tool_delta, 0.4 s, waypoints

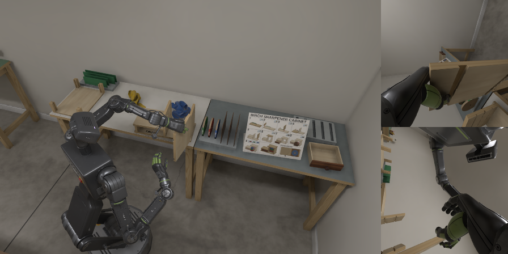R -160 1270 977, 22 -2 97, -75 -65 16, 44, tips 15 17 124, 21 76 125, 4 77 125, -13 78 122, -27 80 109. L -39 1179 1136, 31 71 63, -89 -1 45, 12, tips 14 -33 124, 24 -60 126, 6 -61 125, -10 -43 56, -22 -41 51. Base. Camera 1528, 1 71 70, 100 -1 0

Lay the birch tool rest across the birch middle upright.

R496481512511498467502t500499500i500500500m500501500r500500500l500501500 L512492505500500499488t501472488i497514495m500512494r500500500l500500500 B500499500
